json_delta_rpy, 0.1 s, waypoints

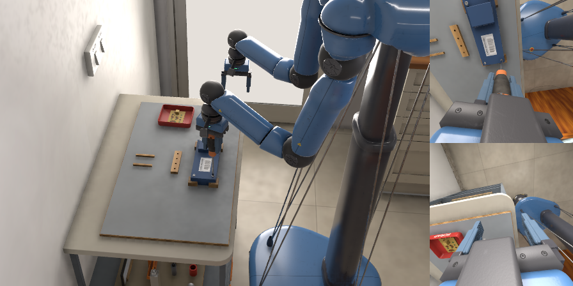R 312 -453 102, 0 0 -100, -100 8 0, 86. L 399 -2 191, -1 0 -100, -90 44 1, 33. Base. Camera 377 1392 1468, 1 -74 -67, -100 -1 0

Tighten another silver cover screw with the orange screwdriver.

{"right": {"position": {"x": 0.5, "y": -0.2, "z": 0.1}, "rotation": {"roll": 0.1, "pitch": -0.1, "yaw": -0.1}}, "left": {"position": {"x": -0.3, "y": -0.1, "z": -2.2}, "rotation": {"roll": 0.0, "pitch": -0.4, "yaw": -39.3}, "grip": 0.00}, "base": {"forward": -0.5, "left": 0.5, "turn_left": 0.0}}
